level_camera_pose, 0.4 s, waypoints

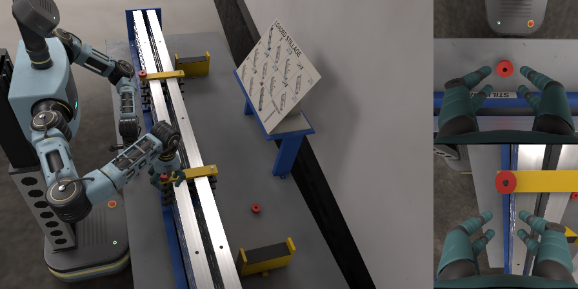R -89 961 701, 0 100 0, 96 0 27, 41, tips 18 -28 131, 19 29 131, -19 29 131, -19 -28 131. L -261 1196 958, 0 100 0, -26 0 96, 45, tips 19 30 131, 19 -31 131, -19 -31 131, -19 31 131. Base. Camera 1265, 6 74 67, 100 -8 0
R478740425500600500596500527041t500500500i500500500m500500500r500500500 L435799489500600500474500596045t500500500i500500500m500500500r500500500 B500500500

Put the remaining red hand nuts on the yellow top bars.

L435812490500600500473500596046
